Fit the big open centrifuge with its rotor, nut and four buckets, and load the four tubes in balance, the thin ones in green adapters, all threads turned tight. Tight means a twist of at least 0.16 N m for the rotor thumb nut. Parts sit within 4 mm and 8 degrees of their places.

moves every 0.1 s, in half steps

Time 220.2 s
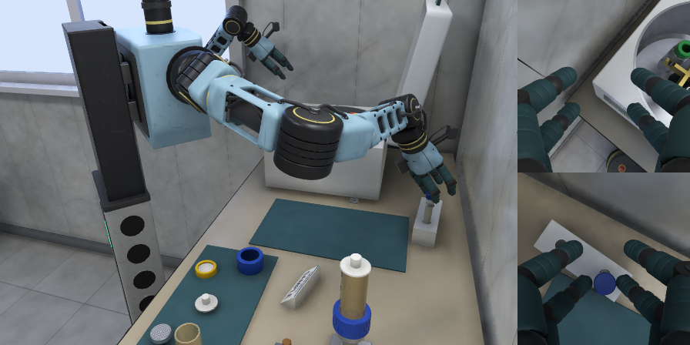C527 R595616451550586507514500401034t518475631i519525631m481519632r481482631e514558393 L516576589564574521532500405045t519531631i519469632m481469631r481531631e432585608

Rm500490498r500510499
Rm500489498r500510498
Rr500511498
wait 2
R498474499
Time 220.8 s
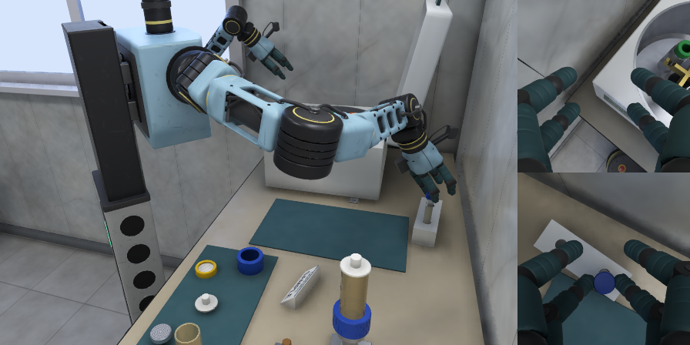C527 R595615451550586507514500401034t518475631i519525631m481517633r481484633e514558393 L516576589564574521532500405045t519531631i519469632m481469631r481531631e432585608

R498448499
R492420500
R482408497
R460422495
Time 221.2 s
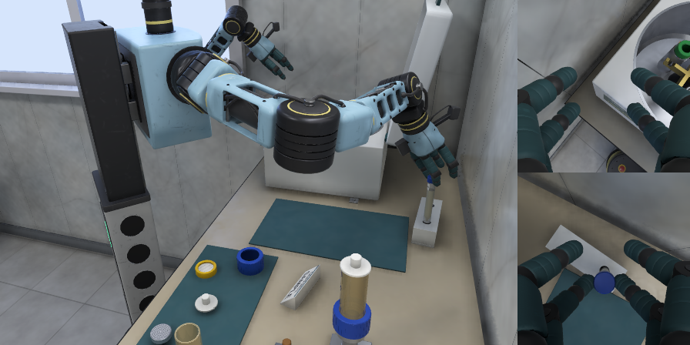C527 R593603451551586507514500401034t518475631i519525631m481517633r481484633e513555391 L516576589564574521532500405045t519531631i519469632m481469631r481531631e432585608

R434448491
R412484489
R399510490
R408518504499496502500
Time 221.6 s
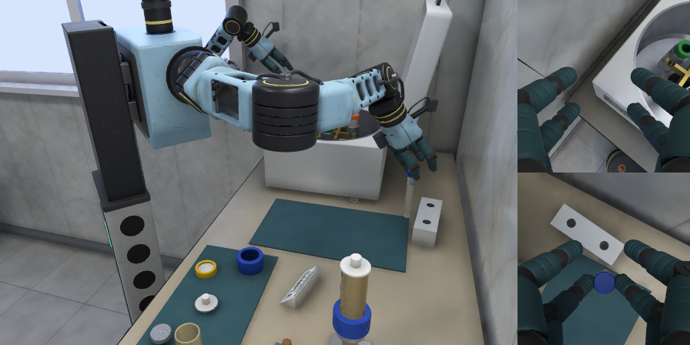C527 R579600450551586507514500401034t518475631i519525631m481517633r481484633e506544386 L516576589564574521532500405045t519531631i519469632m481469631r481531631e432585608

R426508522499492502500
R450482549501486502500
R466454572501480502500
R476432591502474501500
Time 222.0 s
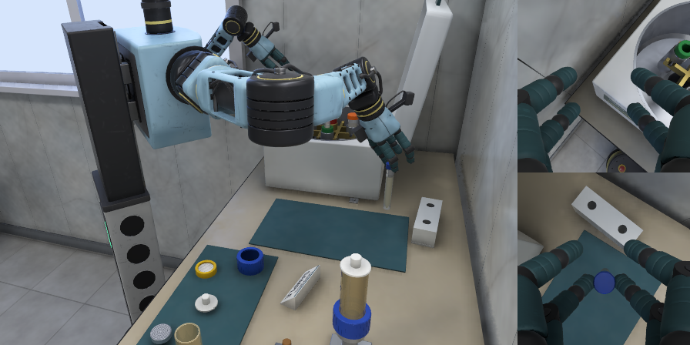C527 R571596458550586512523500403034t518475631i519525631m481517633r481484633e504542386 L516576589564574521532500405045t519531631i519469632m481469631r481531631e432585608

R480420598500472500500
R479414602500472500500e578576556
R481412603500472500500e587572577
R480412604500472500500e590560590
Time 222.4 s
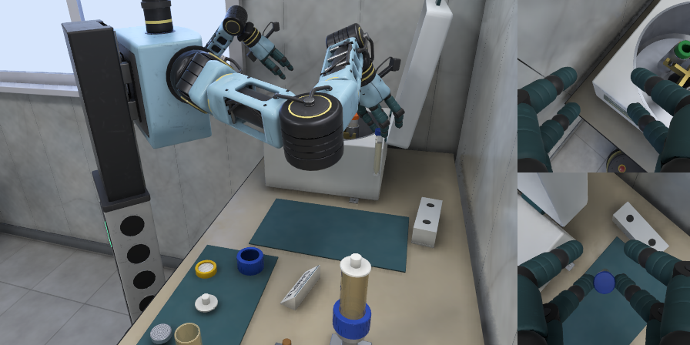C527 R568582476547586520538500408034t518475631i519525631m481517633r481484633e516554394 L516576589564574521532500405045t519531631i519469632m481469631r481531631e432585608

R480414606500472500500
R479420608501470498500
R478426612501470498500
R477440618501468498500
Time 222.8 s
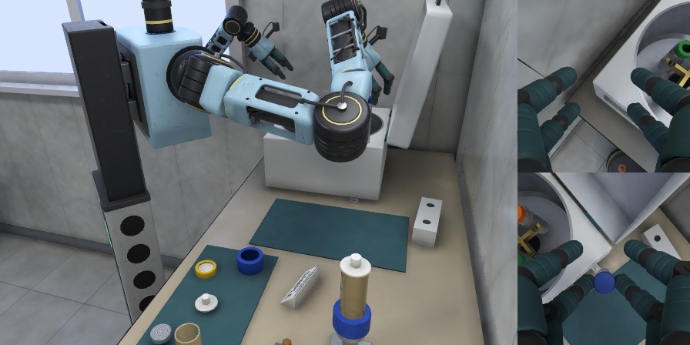C527 R565570492544586526552500414034t518475631i519525631m481517633r481484633e530561412 L516576589564574521532500405045t519531631i519469632m481469631r481531631e432585608

R475452624500466500500
R474464628500466500500
R474470630500464500500
R474474630502464499500e522482605
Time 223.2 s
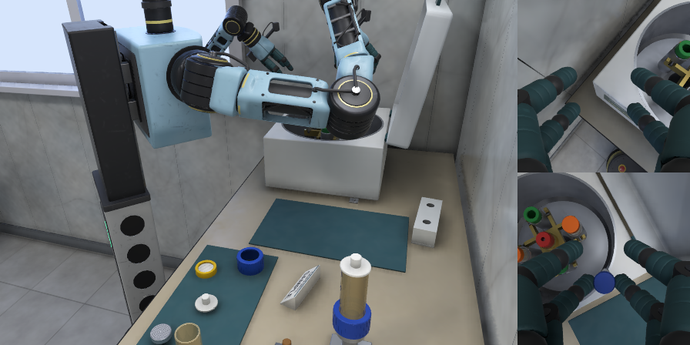C527 R561563516536587535570500428034t518475631i519525631m481517633r481484633e538559433 L516576589564574521532500405045t519531631i519469632m481469631r481531631e432585608

R476478630502464499500e514478603
R476486630502464499500e506480601
R476496630502464499500e499486597
R474510628502464499500e492494591
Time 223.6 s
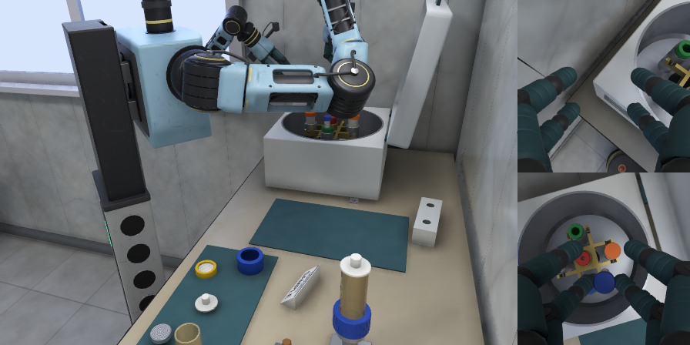C527 R557560539528587541583499445034t518475631i519525631m481517633r481484633e540556451 L516576589564574521532500405045t519531631i519469632m481469631r481531631e432585608

R476524620504466499500e488500582
R480536596504474499500
R488540569504482499500
R494530538502490501500
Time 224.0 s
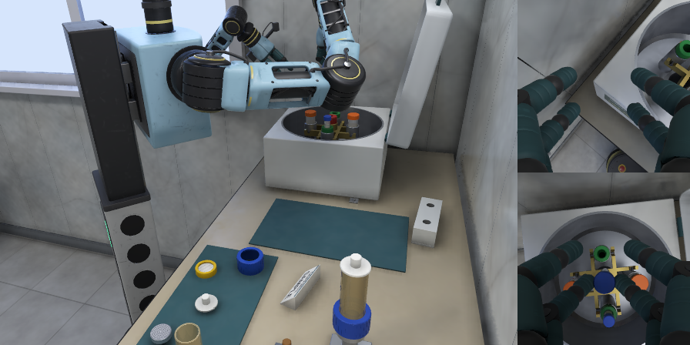C527 R554566555522586546591500458034t518475631i519525631m481517633r481484633e538556463 L516576589564574521532500405045t519531631i519469632m481469631r481531631e432585608

hold
R499506502502498501500
R499502498
hold
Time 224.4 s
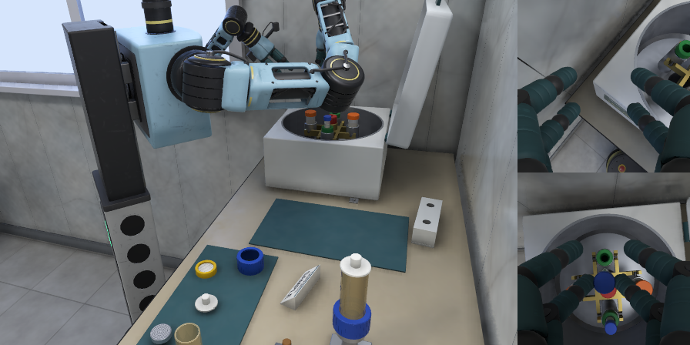C527 R554567557521586546591500459034t518475631i519525631m481517633r481484633e538557464 L516576589564574521532500405045t519531631i519469632m481469631r481531631e432585608

hold
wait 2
R500500494
hold
hold
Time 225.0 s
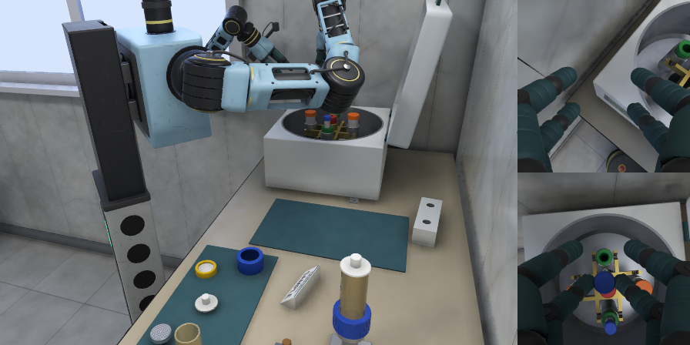C527 R554568556521586547591500459034t518475631i519525631m481517633r481484633e538557464 L516576589564574521532500405045t519531631i519469632m481469631r481531631e432585608

hold
hold
R504502509
R510506523
R513508535
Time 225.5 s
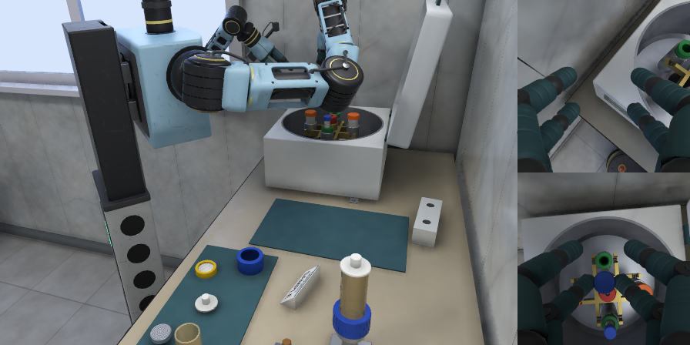C527 R555568559521586547591500459034t518475631i519525631m481517633r481484633e538557465 L516576589564574521532500405045t519531631i519469632m481469631r481531631e432585608

R515510535
R510516523
R503520511
R500524500
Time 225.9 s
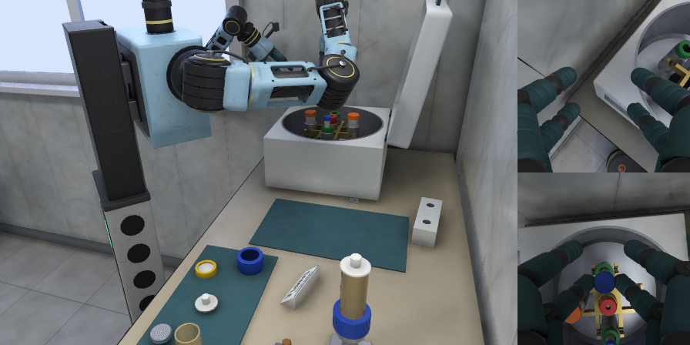C527 R557571563521586546591500459034t518475631i519525631m481517633r481484633e536557469 L516576589564574521532500405045t519531631i519469632m481469631r481531631e432585608

R499526498
R499528496
R499530498
R499540498
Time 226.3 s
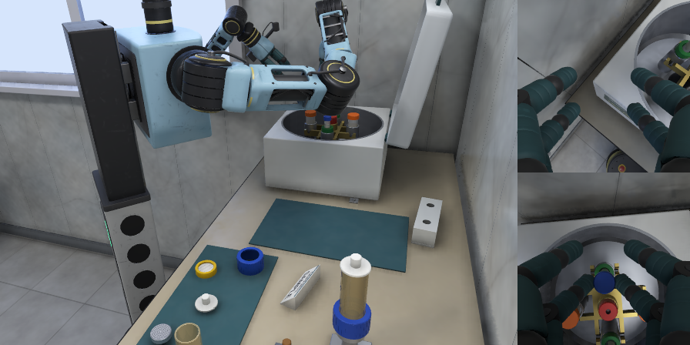C527 R557576563521586547591500459034t518475631i519525631m481517633r481484633e536560468 L516576589564574521532500405045t519531631i519469632m481469631r481531631e432585608

R499550498
R499556498
R499560498
R499560496e497526487
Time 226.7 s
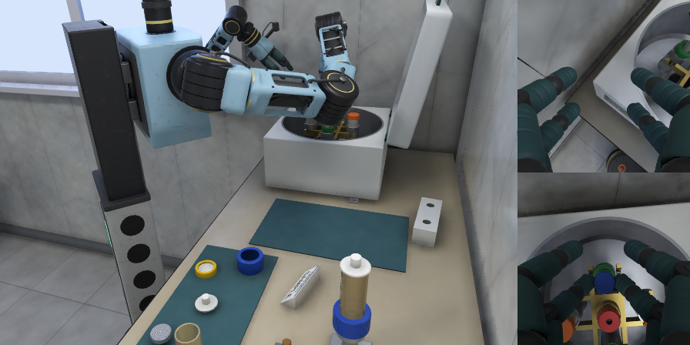C527 R557586563521586547591500459034t518475631i519525631m481517633r481484633e536565466 L516576589564574521532500405045t519531631i519469632m481469631r481531631e432585608

R499558496e497524487
R497550497e496520491
R497538497
R499522498
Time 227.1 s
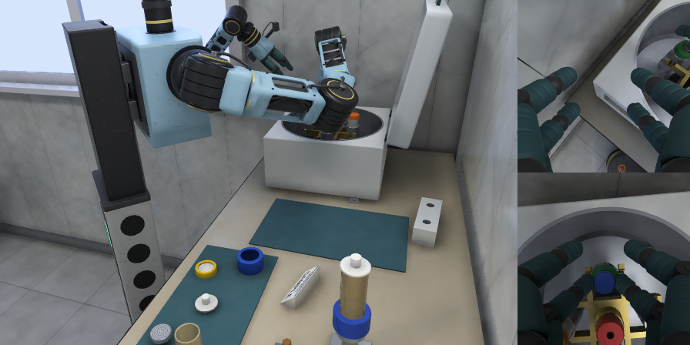C527 R557595563521586547591500459034t518475631i519525631m481517633r481484633e535568464 L516576589564574521532500405045t519531631i519469632m481469631r481531631e432585608

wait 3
Rm500495499r500505499
Rm500500501r500499500
Rt500498500i500502500m500502500r500498500
Rt500497500i500503500m500504499r500496499
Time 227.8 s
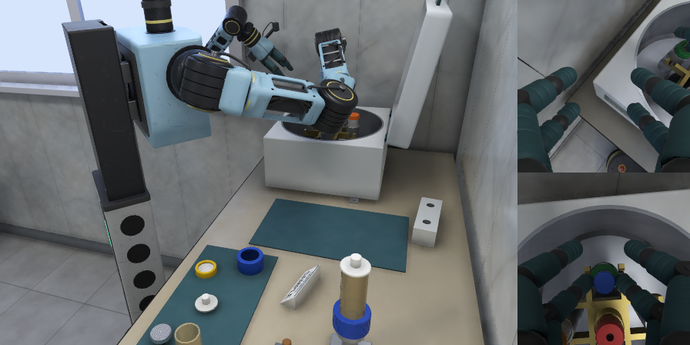C527 R557595563521586547591500459036t518474631i519526631m481519633r481482633e535569464 L516576589564574521532500405045t519531631i519469632m481469631r481531631e432585608

Rt500499500i500501500m500503499
Rt500502500i500499500m500503499r500497499
Rm500507499r500492499
Rm500505499r500494499
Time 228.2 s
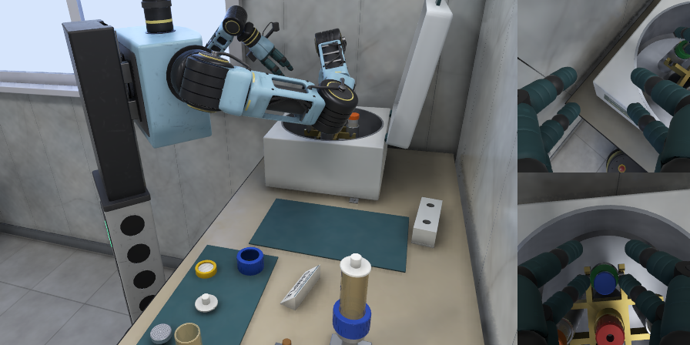C527 R557595563521586547591500459035t518475631i519526631m481524632r481477632e535569464 L516576589564574521532500405045t519531631i519469632m481469631r481531631e432585608

R498484491t500490500i500509500m500514499r500485499
R499462481501502498500t500485500i500514500m500515499r500484499
R501444457502504499500t500487500
R506440425502508499500
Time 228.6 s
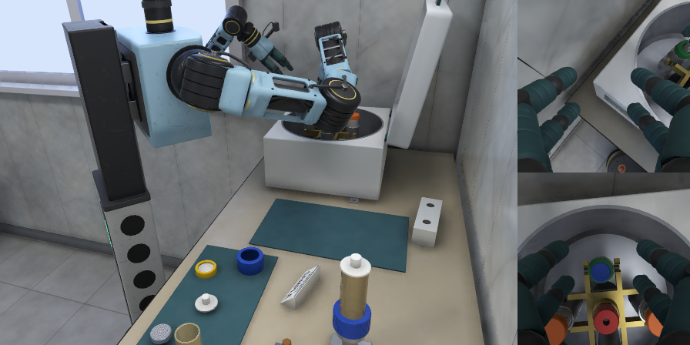C527 R557589559522585547591500458059t518462631i519537631m481537631r481462631e536567462 L516576589564574521532499405045t519531631i519469632m481469631r481531631e432585608

R508448394502510501500r500497500
R509462372500512500500e512500393
R510472362500512500500e505500381
R511478358500514500500e496498375
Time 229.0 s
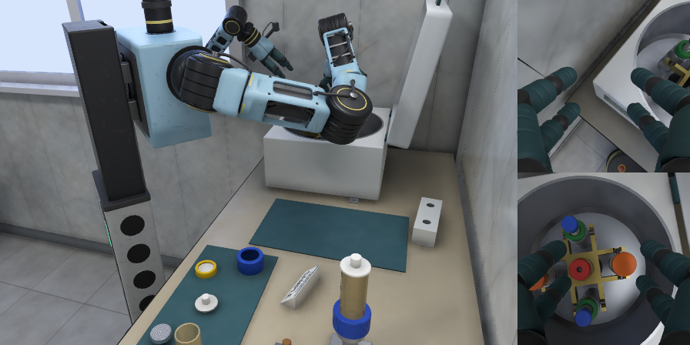C527 R559583538526585547587500452062t518461631i519539631m481539631r481460631e538567446 L516576589564574521532499405045t519531631i519469632m481469631r481531631e432585608

R509482358500516500500
R508486355500518500500
R503496356498524499500
R499508357498532501500
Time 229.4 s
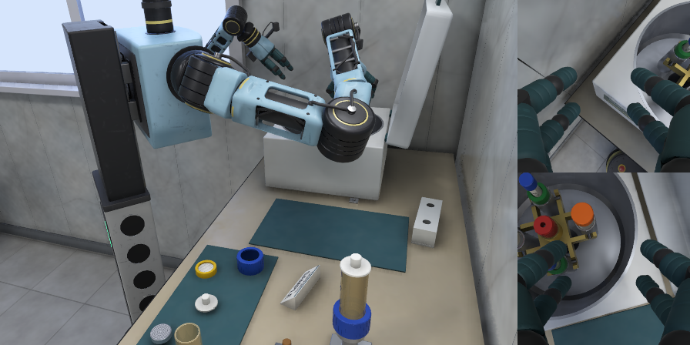C527 R560581514532584544581500442062t518461631i519539631m481539631r481460631e534567424 L516576589564574521532500405045t519531631i519469632m481469631r481531631e432585608

R496522360498540501500
R495532364497546503500
R502544368495540503500
R515556374495528503500
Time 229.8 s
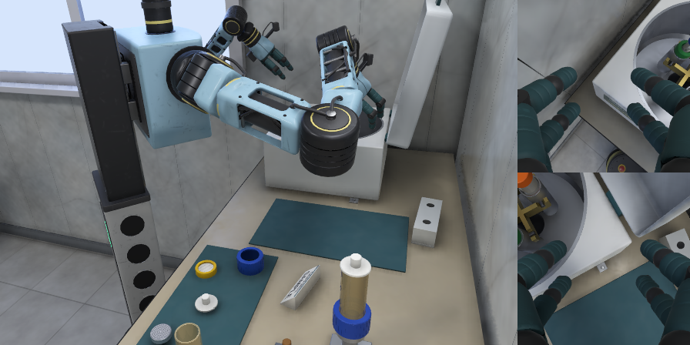C527 R561586491540585535565500424062t518461631i519539631m481539631r481460631e524562403 L516576589564574521532500405045t519531631i519469632m481469631r481531631e432585608

R534568387495506503500
R554578400495482505500
R569584413495466505500
R577588419495458503500
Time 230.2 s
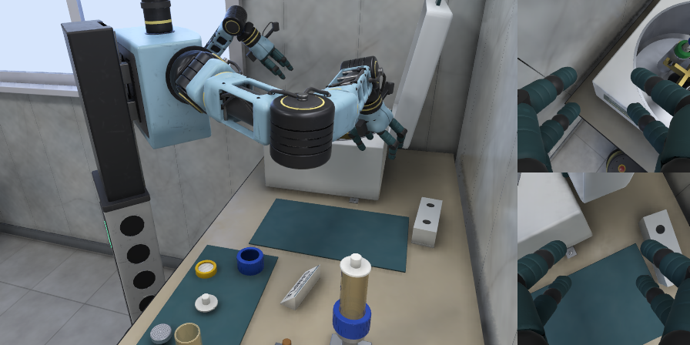C527 R570600475534587536572500431063t518461631i519539631m481539631r481460631e512552390 L516576589564574521532500405045t519531631i519469632m481469631r481531631e432585608

R580588424498454501500
R580588426498452501500
R571580434496456501500
R558568445496464499500
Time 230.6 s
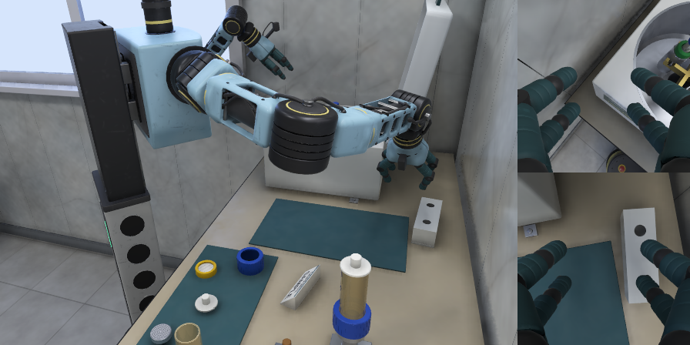C527 R583615463522588542588501453063t518461631i519539631m481539631r481460631e512555391 L516576589564574521532500405045t519531631i519469632m481469631r481531631e432585608

R539548463496474499500
R520524480
R506508493
hold
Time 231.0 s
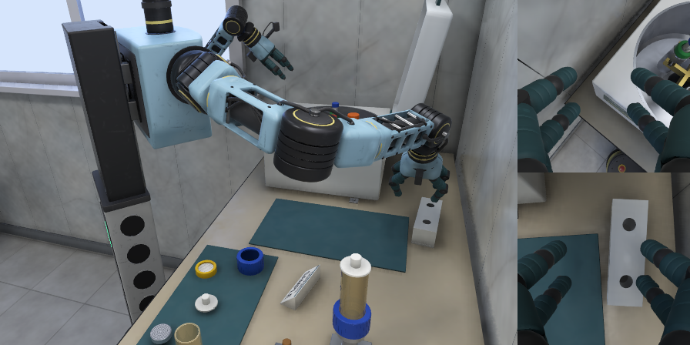C527 R587619459519588543592500460063t518461631i519539631m481539631r481460631e514559393 L516576589564574521532500405045t519531631i519469632m481469631r481531631e432585608

hold
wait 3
R498498501
R497498503
hold
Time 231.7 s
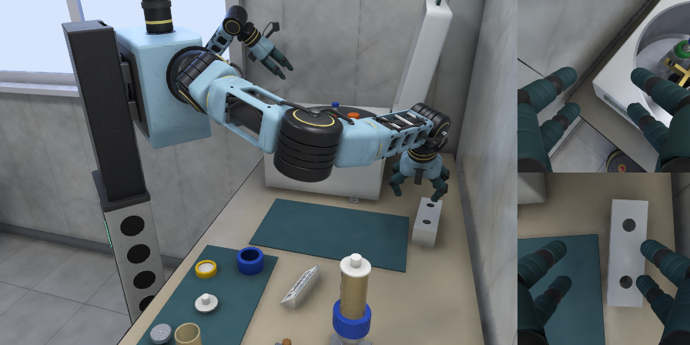C527 R587619460519588543592500460063t518461631i519539631m481539631r481460631e514559393 L516576589564574521532500405045t519531631i519469632m481469631r481531631e432585608

hold
hold
R502510492509496498500
R509524482516494494500
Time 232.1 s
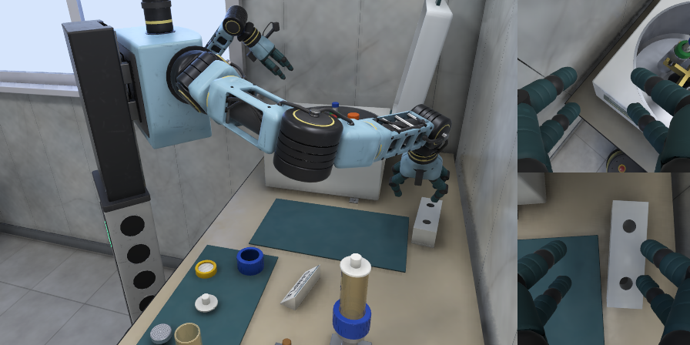C527 R587620459519587545592500461063t518461631i519539631m481539631r481460631e514559393 L516576589564574521532500405045t519531631i519469632m481469631r481531631e432585608

R515538469523492490500
R519542461528490489500
R517536461530492487500
R514528464530492489500
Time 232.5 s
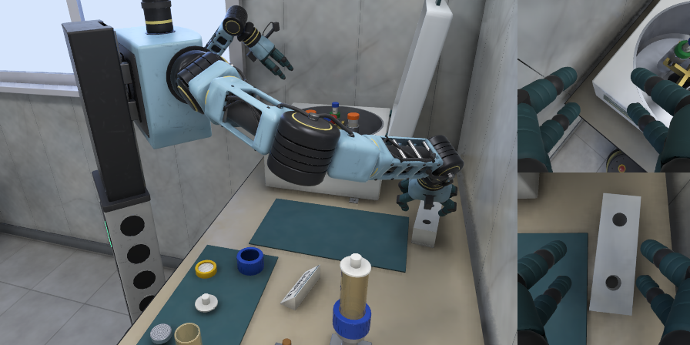C527 R590627454521577560594501466063t518461631i519539631m481539631r481460631e512560392 L516576589564574521532500405045t519531631i519469632m481469631r481531631e432585608

R506524471528494489500e496508499
R500526477525494490500
R494536482523496490500
R493544486521498491500
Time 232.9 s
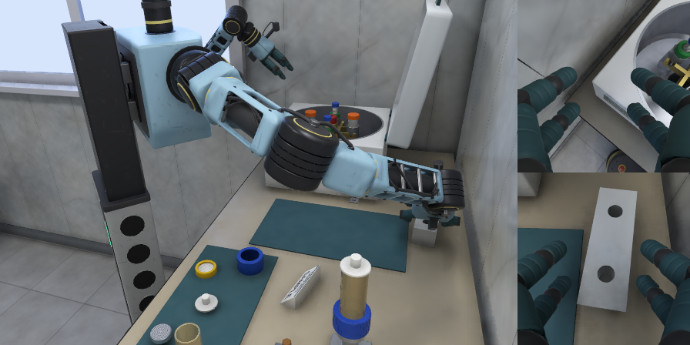C527 R591632450522566572595500470063t518461631i519539631m481539631r481460631e512562392 L516576589564574521532500405045t519531631i519469632m481469631r481531631e432585608

R495548488517498492500
R496546491514498493500
R496540493512498495500
R497532495509498496500
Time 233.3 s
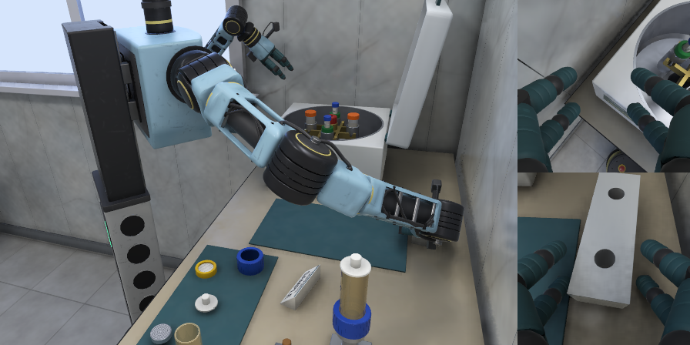C527 R591639448524559577596500471063t518461631i519539631m481539631r481460631e511569394 L516576589564574521532500405045t519531631i519469632m481469631r481531631e432585608

R497522497
hold
R496504499500500500500
R498504499500500500500
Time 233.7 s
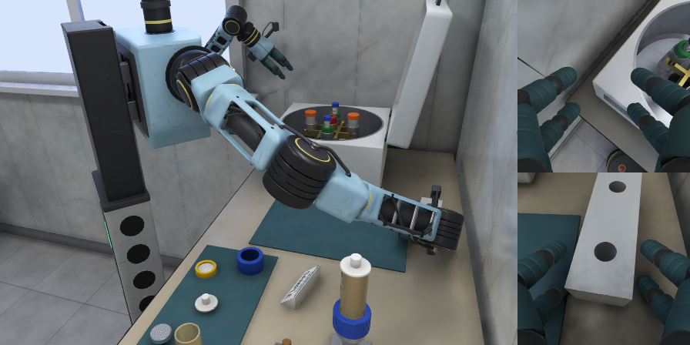C527 R591641448524557579596500471063t518461631i519539631m481539631r481460631e511572395 L516576589564574521532500405045t519531631i519469632m481469631r481531631e432585608

hold
hold
hold
Rt500512500i500488500m500488500r500512500
hold
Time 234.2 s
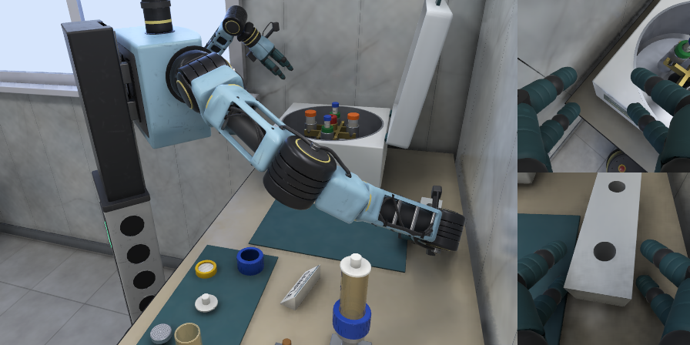C527 R591641448523557579596501471059t518463631i519538631m481538631r481461631e512572395 L516576589564574521532500405045t519531631i519469632m481469631r481531631e432585608

Rr500512500
Rt500505499i500489498m500490498r500515499
Rt500517495i500471491m500475492r500533492
Rt500529489i500456480m500460481r500549480
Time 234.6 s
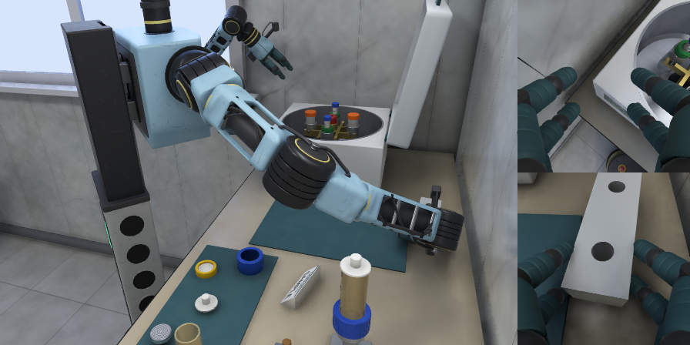C527 R590641448523557579596501471046t518469631i519531631m481527630r481464631e512572395 L515576589564574521532500405045t519531631i519469632m481469631r481531631e432585608

Rt500532487i500455478m500460480r500549478
Rt500530488i500456479r500547480
Rt500528490i500458480m500462482r500544482
Rt500526491i500459481m500463483r500542483
Rm500464483
Ri500460482m500465484r500541484
R502502501
R504498516499498498500
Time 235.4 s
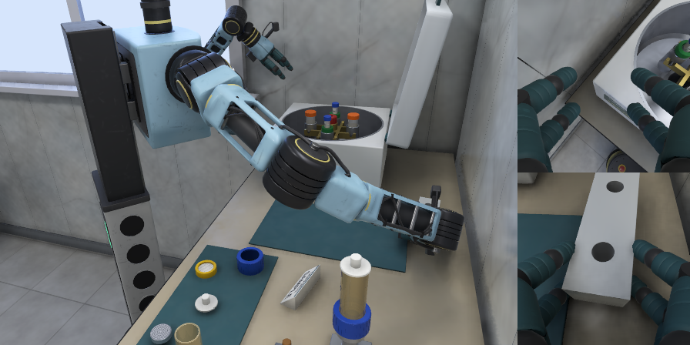C527 R590641448523557579596501471044t518470630i519530631m481527630r481466631e512572395 L516576589564574521532500405045t519531631i519469632m481469631r481531631e432585608

R507492535499496498500
R512488555501494498500
R511482567501494498500
R511480575501494498500
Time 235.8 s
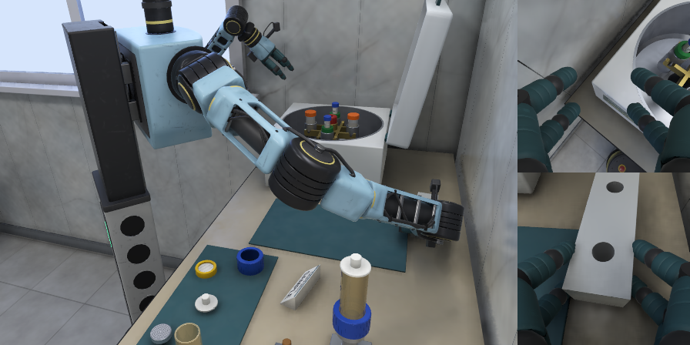C527 R592640456521557579597501474044t518470630i519530631m481527630r481467631e513574398 L516576589563574521532500405045t519531631i519469632m481469631r481531631e432585608

R511480584501492498500
R513484592501490498500
R516488602501490498500
R518496602501490498500
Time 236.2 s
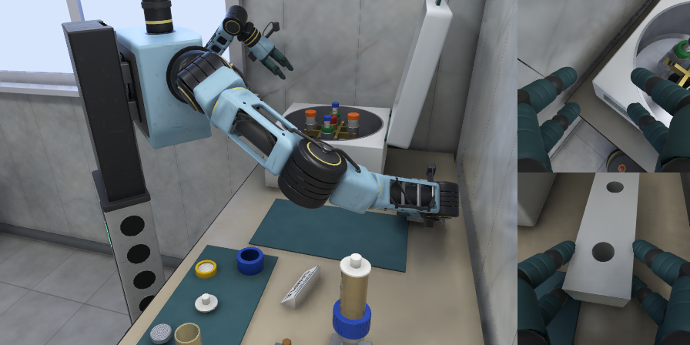C527 R595638471517558580598500479044t518470630i519530631m481527630r481467631e518577404 L516576589564574521532500405045t519531631i519469632m481469631r481531631e432585608

R517502600501490498500
R512506586501492498500
R511508575501492498500
R508510562
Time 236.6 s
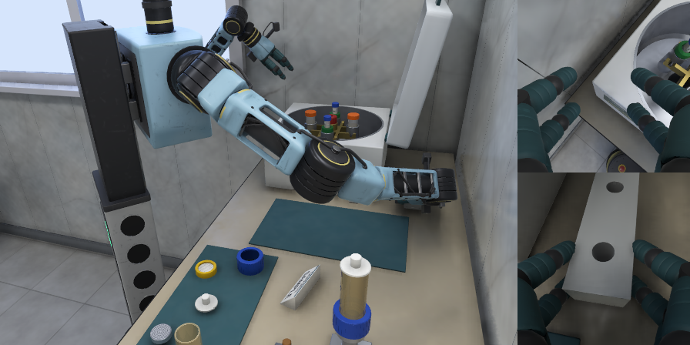C527 R598639486513558581599500485044t518470630i519530631m481527630r481467631e523582415 L516576589564574521532500405045t519531631i519469632m481469631r481531631e432585608

R506508553502496501500
R505506543502496501500
R503506534
R500502523501498498500
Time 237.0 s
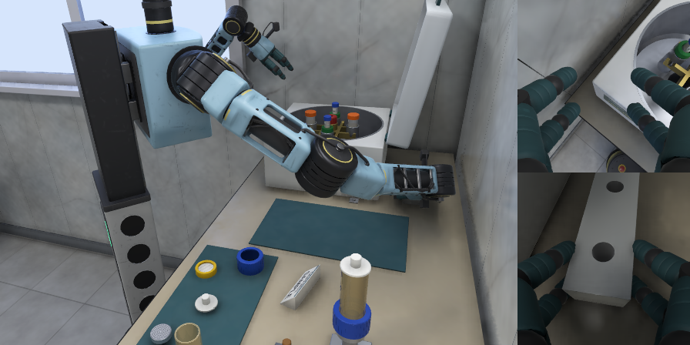C527 R599641494510557581599500487044t518470630i519530631m481527630r481467631e526584423 L516576589564574521532500405045t519531631i519469632m481469631r481531631e432585608

hold
hold
hold
Rt500525492i500461483m500465485r500540485
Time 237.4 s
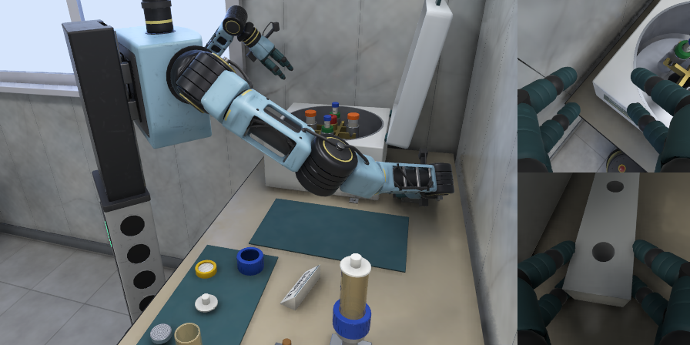C527 R599641496510557581599500488044t518470630i519531631m481527630r481467631e526584424 L516576589564574521532500405045t519531631i519469632m481469631r481531631e432585608

hold
R498502499t500513497i500479494m500481494r500521495
Rt500500499i500499500m500499500r500499500
Rt500498500i500502500m500502500r500498500
Rt500496500i500503500m500504500r500496500
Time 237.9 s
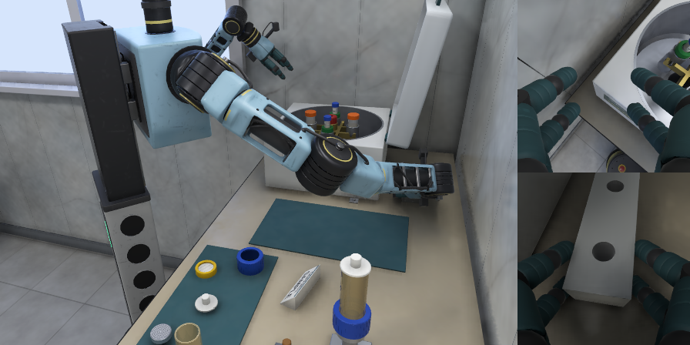C527 R599641496510557581599500488049t519468630i519533631m481530631r481465631e527584424 L516576589564574521532500405045t519531631i519469632m481469631r481531631e432585608

Rt500491501i500509500m500512500r500491500
Rt500490501i500509500m500513500r500491500
Rt500493500i500506500m500509500r500495500
Rt500498500r500500501
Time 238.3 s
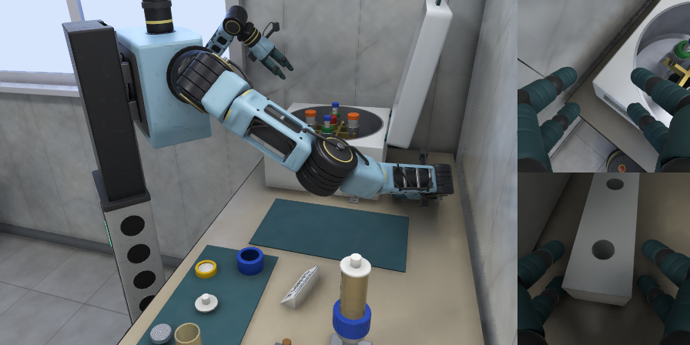C527 R599642496510557581599500488066t519459631i519541631m481541631r481457631e526584424 L516576589564574521532500405045t519531631i519469632m481469631r481531631e432585608

Rr500502500
hold
Rr500501500
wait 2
R492488483498504501500
R484478467496506501500
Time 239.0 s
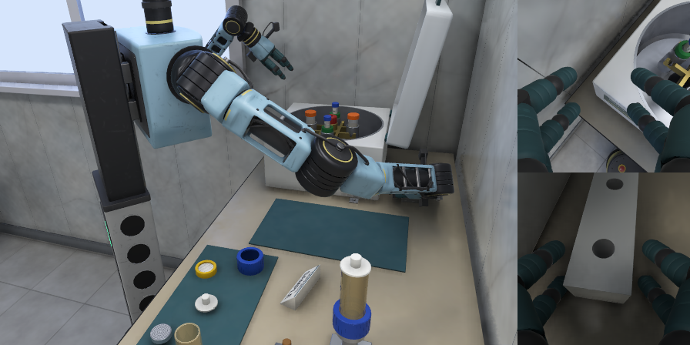C527 R599641495511557581599500487065t519459631i519541631m481541631r481459631e526584423 L516576589564574521532500405045t519531631i519469632m481469631r481531631e432585608

R476466450494510500500
R472460443491512502500e479456418
R470452436491514502500
R469446432489516503500
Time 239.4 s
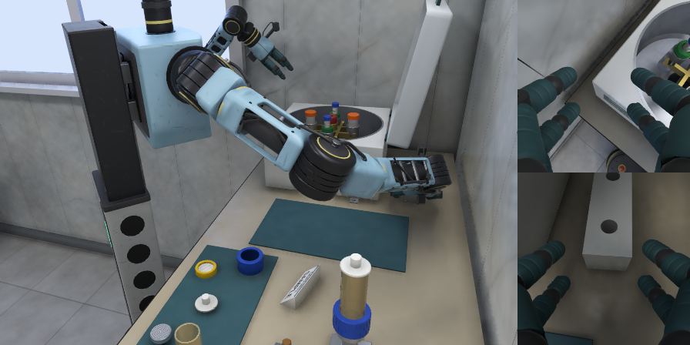C527 R595634485517562577598500479065t519459631i519541631m481541631r481459631e522577409 L516576589564574521532500405045t519531631i519469632m481469631r481531631e432585608

R466438427489518503500
R465430422486518505500
R463422420486520507500
R463416420484522506500
